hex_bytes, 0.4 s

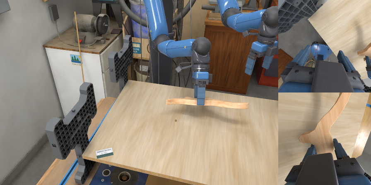R 235 598 773, -3 88 -47, -5 -47 -88, 58. L 497 512 884, 0 100 0, -89 0 -45, 94. Camera 1677, -1 58 82, 100 2 0

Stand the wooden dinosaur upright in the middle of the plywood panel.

76F9067E546B7838A57D6801800800800800800000
